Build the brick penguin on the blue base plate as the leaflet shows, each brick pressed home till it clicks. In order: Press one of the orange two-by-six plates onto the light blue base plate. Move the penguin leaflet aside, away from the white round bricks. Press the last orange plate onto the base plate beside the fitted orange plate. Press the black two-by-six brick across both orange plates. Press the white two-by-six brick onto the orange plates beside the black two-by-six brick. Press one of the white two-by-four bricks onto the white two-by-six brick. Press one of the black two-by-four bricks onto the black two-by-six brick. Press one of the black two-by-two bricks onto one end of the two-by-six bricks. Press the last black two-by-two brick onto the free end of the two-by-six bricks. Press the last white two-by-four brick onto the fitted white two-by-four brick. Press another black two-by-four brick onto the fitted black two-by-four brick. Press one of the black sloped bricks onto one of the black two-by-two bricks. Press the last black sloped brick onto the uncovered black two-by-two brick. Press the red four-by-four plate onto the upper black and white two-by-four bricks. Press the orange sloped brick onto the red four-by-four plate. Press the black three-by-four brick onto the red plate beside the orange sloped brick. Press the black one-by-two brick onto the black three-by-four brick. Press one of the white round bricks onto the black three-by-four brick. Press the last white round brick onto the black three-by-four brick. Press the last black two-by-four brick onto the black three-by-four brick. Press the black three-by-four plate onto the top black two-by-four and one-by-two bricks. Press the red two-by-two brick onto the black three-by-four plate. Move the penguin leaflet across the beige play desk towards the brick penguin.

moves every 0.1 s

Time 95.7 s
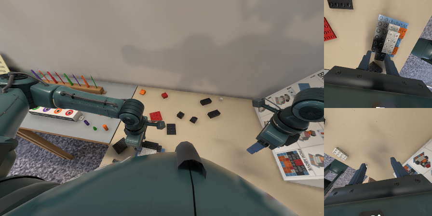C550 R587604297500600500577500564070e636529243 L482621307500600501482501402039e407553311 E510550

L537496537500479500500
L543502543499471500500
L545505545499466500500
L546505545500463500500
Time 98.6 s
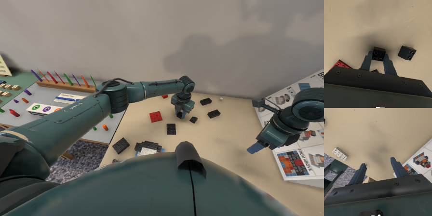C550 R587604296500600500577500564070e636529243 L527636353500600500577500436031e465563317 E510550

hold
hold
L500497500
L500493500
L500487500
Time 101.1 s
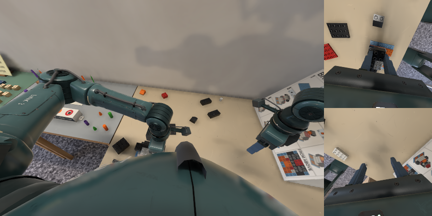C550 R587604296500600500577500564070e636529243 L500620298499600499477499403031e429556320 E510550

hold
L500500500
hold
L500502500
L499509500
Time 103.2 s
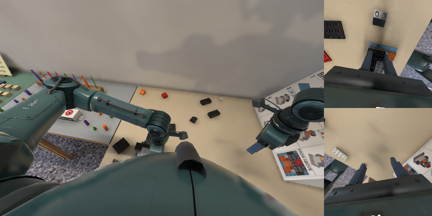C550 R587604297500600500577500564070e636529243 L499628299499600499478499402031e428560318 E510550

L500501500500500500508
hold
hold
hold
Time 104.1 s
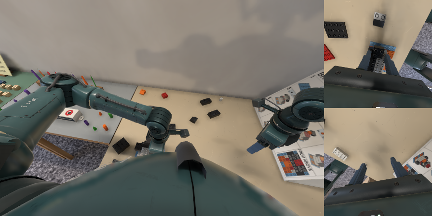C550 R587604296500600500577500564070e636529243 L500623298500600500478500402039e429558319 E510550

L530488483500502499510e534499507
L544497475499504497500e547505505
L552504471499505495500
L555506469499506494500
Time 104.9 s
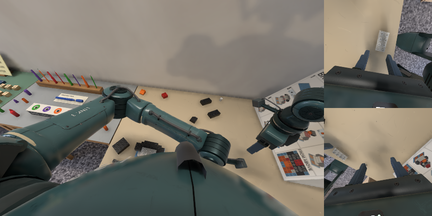C550 R587604296500600500577500564070e636529243 L541625275511599495464500407049e468566315 E510550

L529514484500502498500
L514510492500501499500
L505504497
L500501501
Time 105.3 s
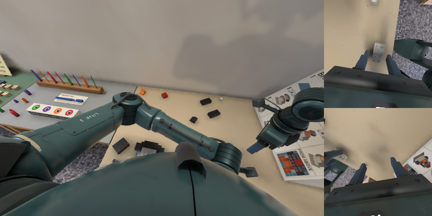C550 R587604296500600500577500564070e636529243 L547629272512599495463500407049e475569311 E510550

hold
hold
L500505500500499499500
L500511499500498499500
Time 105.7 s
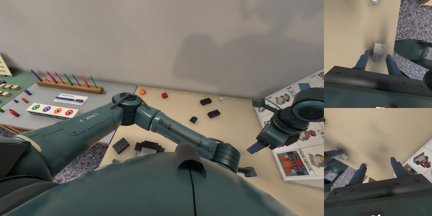C550 R587604296500600500577500564070e636529243 L547630272513599495464501407049e475570311 E510550

L500514499
L500514500
L500511500
L500507500
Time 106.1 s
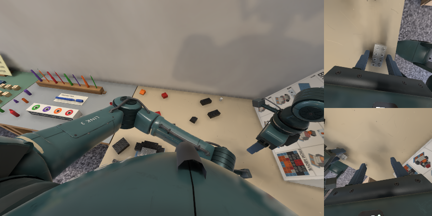C550 R587604296500600500577500564070e636529243 L547635272513599495465500406049e474572310 E510550

L500503500
hold
hold
L500500500500500500460
L500500500500500500460
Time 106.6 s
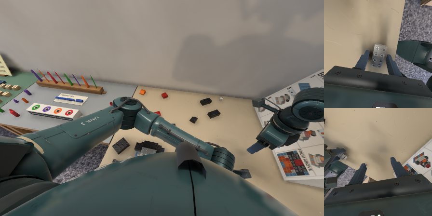C550 R587604296500600500577500564070e636529243 L547636272513599495465500406049e474573309 E510550

L500500500500500500460
L500500500500500500464
hold
hold
L500497500
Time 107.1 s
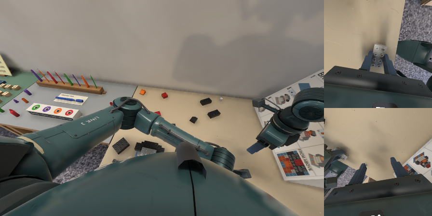C550 R587604296500600500577500564070e636529243 L547636272514599495465500406031e474573309 E510550

L500493500
L500487500
L500481500
L500482500
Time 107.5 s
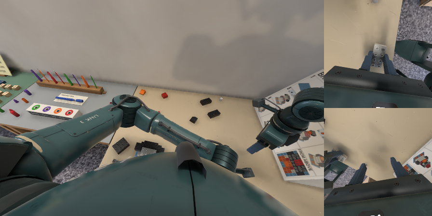C550 R587604296500600500577500564070e636529243 L547631272514599495465500406031e474571310 E510550

hold
L500498500
hold
hold
L487487505500499500500
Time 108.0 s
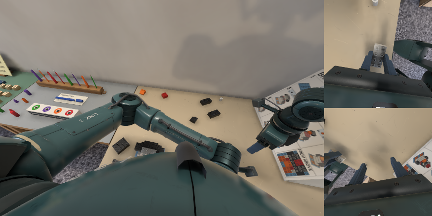C550 R587604296500600500577500564070e636529243 L547628272514599495465501406031e475570311 E510550

L473475512e477484516
L460472518500498501500
L451476521500497501500
L445483524500496501500
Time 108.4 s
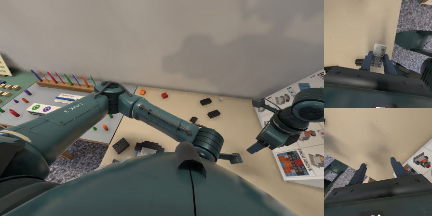C550 R587604296500600500577500564070e636529243 L531618279514599496468501405031e460563318 E510550

L442489525500496501500
L442495526500495501500
L442499525500495500500
L441500525500496500500
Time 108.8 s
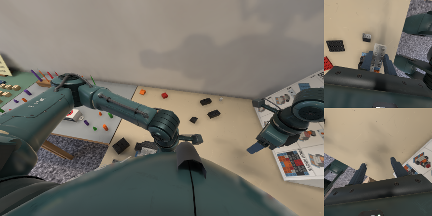C550 R587604296500600500577500564070e636529243 L507615289514599497474501403031e431559319 E510550

L444500524500497501500
L457507519500497501500
L473515512
L487515505
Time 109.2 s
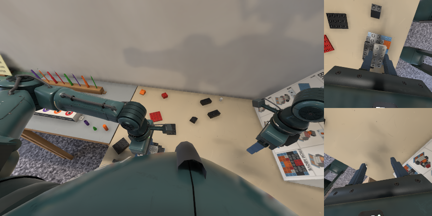C550 R587604296500600500577500564070e636529243 L489618297513599497478500402031e409556311 E510550

L495509502
hold
hold
hold
L501503499
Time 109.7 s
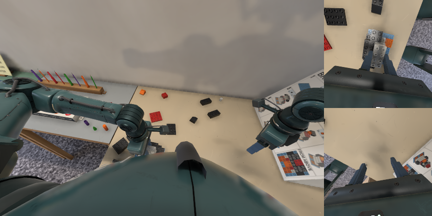C550 R587604296500600500577500564070e636529243 L488620297513599498478500402031e407556310 E510550

L502506499
L502507499
L501506500e501500501
hold
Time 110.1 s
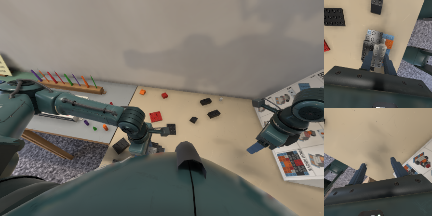C550 R587604296500600500577500564070e636529243 L488622297513599498478501402031e408557311 E510550

hold
hold
L500505500
L500508500
L501510501
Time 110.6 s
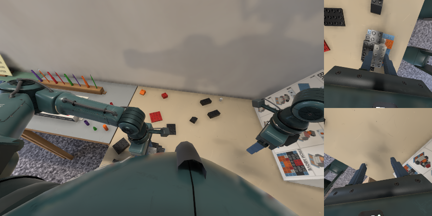C550 R587604297500600500577500564070e636529243 L488622297513599498478501402031e408557311 E510550

L501511501
hold
hold
L500506500
L500503500
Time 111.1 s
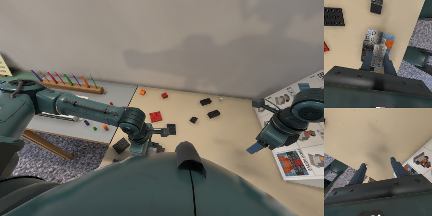C550 R587604297500600500577500564070e636529243 L488623297513599497478500403031e408558311 E510550

hold
hold
L500501500500499500510
L500500500500499500508
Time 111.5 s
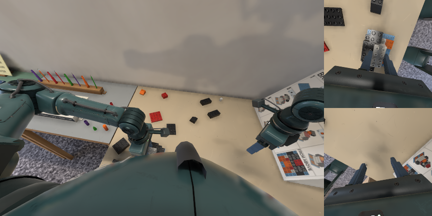C550 R587604296500600500577500564070e636529243 L488623297513599497478500402037e408558311 E510550

L500500500500500500500
hold
hold
hold
hold
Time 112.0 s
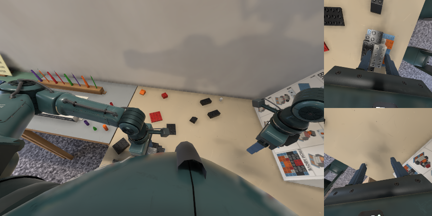C550 R587604296500600500577500564070e636529243 L488623297513599497478500402039e408558311 E510550

R498502516500502500511 L500488500
R495504533500504500500 L500477502500499500500
R492511547500505500500 L495479517500495501500
R490518553500506500500 L489487534500491502540
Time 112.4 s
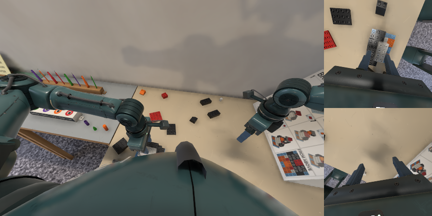C550 R584608311500600500581500559081e632528255 L487616301512599498483500401039e407554311 E510550

R490522556500508500500e475503552 L484495548500483503540
R490523556500509500500e472506549 L481500556500475503540e490489496
R491523556501509500500e470512545 L480503559500470504500
R491523556501509500500e468516541 L481504560499468504500
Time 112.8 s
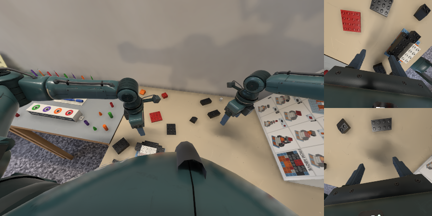C550 R580617335500600499588500548081e621531276 L479616325507600501520500402073e403550310 E510550

R492524555501509500500e464519540 L481505559499467504500
R491525552501507500500e461523536 L481505558499468504500
R493524541501505500500e466523527 L481504557499471504500
R496522527e474520518 L482504556499475503500
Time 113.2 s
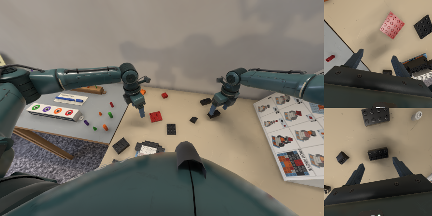C550 R577627354500600499592500540081e605540290 L471618350501600501561500421081e407549312 E510550

R499515514 L485504548499483502500
L489503536500490501500
L494501520
L498501507500499500500
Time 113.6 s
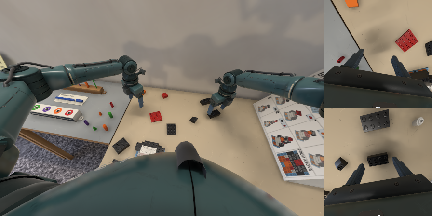C550 R577630356500600500592500540081e601543293 L467619363500600500571500429081e412550315 E510550

hold
hold
L500500499
hold
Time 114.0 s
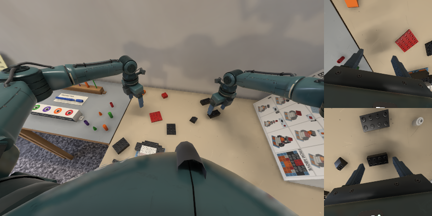C550 R577630356500600500592500540081e602543293 L467619363500600499571500429081e412550315 E510550

R500503500500501500500
R500508500500502500500
R500513500500503500500
R500515500
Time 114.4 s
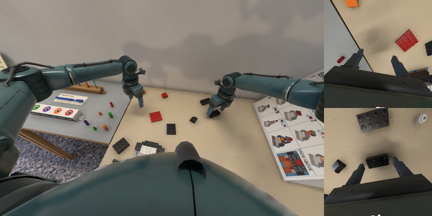C550 R577633356500600500593500538081e601545293 L467619363500600500571500429081e412550315 E510550

R500512500
R500508500
R500504501
hold
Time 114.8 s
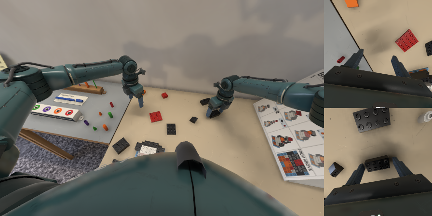C550 R577637356500600500593500537081e600548293 L467619363500600500571500429081e412550315 E510550

R500501500
R500500499500500500460
R500500500500500500460
R500500500500500500460
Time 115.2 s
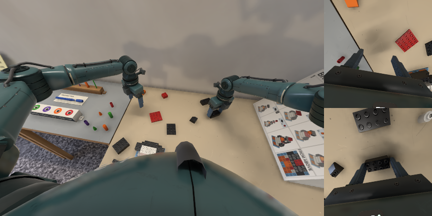C550 R577637356500600500593500537068e600548293 L467619363500600500571500429081e412550315 E510550

R500500500500500500460
R500500500500500500490
R500500500500500500490
R500500500499500500490
R500495500
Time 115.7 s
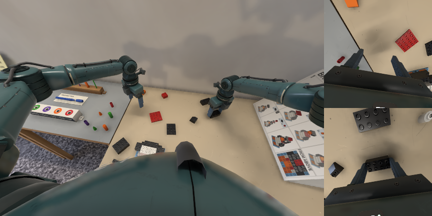C550 R577637356500600500593500537063e599548293 L467619363500600500571500429081e412550315 E510550

R500490500
R500483500
R500480500
R500486500
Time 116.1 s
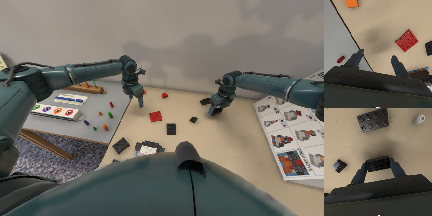C550 R577631356500600500593500537063e601544293 L467619363500600500571500429081e412550315 E510550

R500495500
hold
hold
R487493492500502500500e501489501
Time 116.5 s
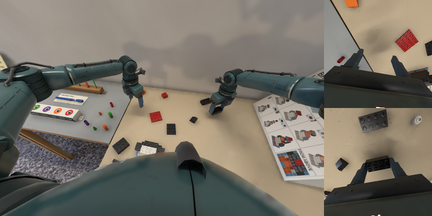C550 R576629356500600499593500537063e602544292 L467619363500600500571500429081e412550315 E510550

R473485484500504500500
R461483478500506500500
R453488473500507500500
R449491471500509500500
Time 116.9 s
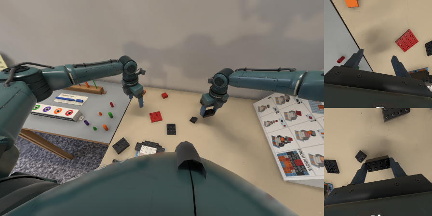C550 R562624348501600500596500530063e602537293 L467619363500600500571500429081e412550315 E510550

R449491471500511500500e488489507 Le500500500
R449491471500513501500e485490509
R449491471500513501500e480491511
R449492472499513500500
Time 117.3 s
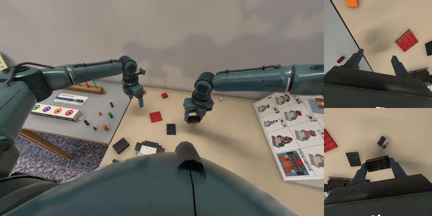C550 R537619334501600500599499510063e596532296 L467619363500600500571500429081e412550315 E510550

R450492472499513500500
R449491471500513501500
R449491470500513501500
R449491471500513500500e464493511
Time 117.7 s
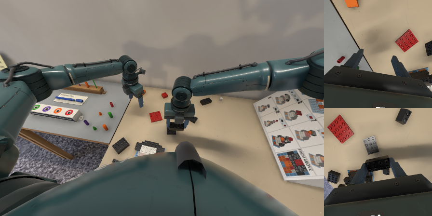C550 R516615321500600500600500492063e584531301 L467619363500600500571500429081e412550315 E510550

R449492471500512500500
R449493471500509500500
R452495471500507500500
R461500477501505500500
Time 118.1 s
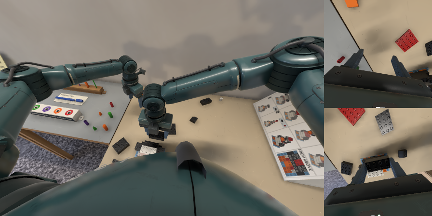C550 R495613309501600500598499479063e567530305 L467619363500600500571500429081e412550315 E510550

R472506484501503501500
R486507492500501501500
R496506498
hold
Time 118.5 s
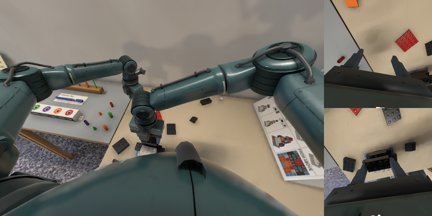C550 R490615306500600501597500477063e560532305 L467619363500600500571500429081e412550315 E510550

hold
hold
R501509500
R502517499499499500500e498508501
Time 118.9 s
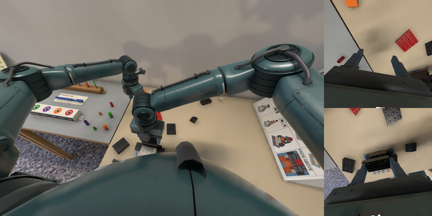C550 R490618306500600500597500477063e560533305 L467619363500600500571500429081e412550315 E510550

R501517498e498507501
R500512499501500500500
R500509499501500500500
R500505499
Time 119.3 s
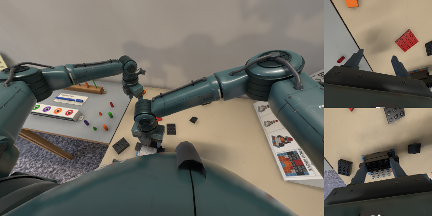C550 R490623305500600501598500478063e559536305 L467619363500600500571500429081e412550315 E510550

R500503500
hold
hold
R500505500500500502500
R500507500500500504500
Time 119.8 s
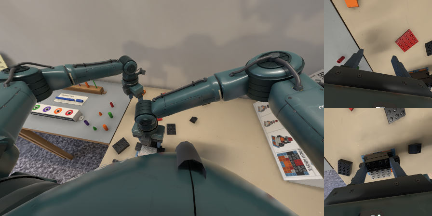C550 R490623305500600501598501478063e559536305 L467619363500600500571500429081e412550315 E510550

R500509500
R500509500
R500509500499500496500
R500508500498500493500
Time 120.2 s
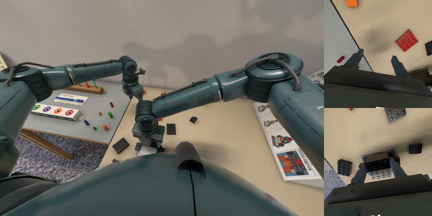C550 R490624306499600500598501478063e559537305 L467619363500600500571500429081e412550315 E510550

R500508500498500494500
hold
R500508500500500501500
R500508500500500503500
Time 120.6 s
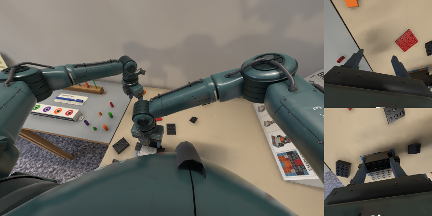C550 R490624306502600500598498478063e557537305 L467619363500600500571500429081e412550315 E510550

R500508500500500503500
R500507500
R500504500
R500501500
hold
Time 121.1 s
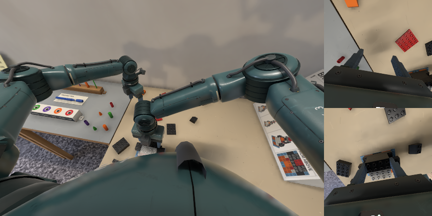C550 R490624305501600500598499478063e558537305 L467619363500600500571500429081e412550315 E510550

hold
R500500500500500501510
R500498500500500501508
R500488500
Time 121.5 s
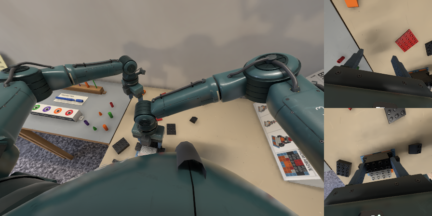C550 R490624305501600500598499478071e558537305 L467619363500600500571500429081e412550315 E510550

R500479500e503485500 Le500500500
R500484499
hold
hold
